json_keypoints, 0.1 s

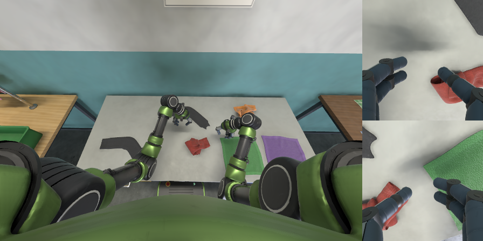R 422 -281 905, 0 0 -100, -39 -92 0, 32, tips 0 -25 146, 12 24 147, -12 24 147. L 495 -8 923, 0 0 -100, -15 -99 0, 45, tips 0 32 145, 12 -31 147, -12 -31 147. Base. Head 0 60. Camera 100 -1 1651, 50 0 -87, 0 -100 0
{"right": {"points": [421.6, -281.4, 1025.5, 431.9, -257.5, 905.5, 411.9, -304.9, 905.4], "thumb": [0.0, -24.6, 145.6], "index": [11.5, 24.0, 146.8], "middle": [-11.5, 24.0, 147.0]}, "left": {"points": [495.3, -8.6, 1042.8, 490.3, -40.6, 922.7, 499.8, 24.0, 922.9], "thumb": [0.0, 31.5, 145.3], "index": [11.5, -30.9, 146.6], "middle": [-11.5, -30.9, 146.7]}, "base": [0.0, 0.0, 0.000], "head": [-0.001, 1.047]}

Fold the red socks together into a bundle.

{"right": {"points": [418.8, -266.5, 1019.6, 425.7, -241.3, 899.7, 412.1, -291.1, 899.5], "thumb": [0.0, -25.4, 145.9], "index": [11.5, 23.7, 147.0], "middle": [-11.5, 24.0, 147.3]}, "left": {"points": [530.9, 17.2, 1042.4, 528.6, -14.9, 922.3, 533.3, 49.9, 922.5], "thumb": [0.0, 31.8, 145.2], "index": [11.5, -30.6, 146.6], "middle": [-11.5, -30.8, 146.7]}, "base": [0.0, 0.1, 0.000]}
